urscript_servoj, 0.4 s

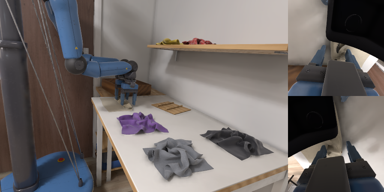R joints -6 2 93 1 -97 -75, 437 -172 23, -3 1 -100, 99 -14 -4, 66. L joints -35 18 72 1 -92 -63, 452 -50 23, -4 0 -100, -99 14 4, 66. Torso joints 704. Base. Camera -46 -1047 336, 55 80 -25, 83 -54 8
servoj([-0.1132, 0.0275, 1.6298, 0.0138, -1.6901, -1.3146]) # right
rq_move(75) # right
servoj([-0.6104, 0.3147, 1.2535, 0.0211, -1.6028, -1.1041]) # left
rq_move(76) # left
set_torso([0.704])
set_base([0.000, 0.000, 0.0000])

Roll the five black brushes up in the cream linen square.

servoj([-0.1130, 0.0288, 1.6195, 0.0138, -1.6815, -1.3150]) # right
servoj([-0.6103, 0.3168, 1.2399, 0.0210, -1.5911, -1.1044]) # left
rq_move(75) # left
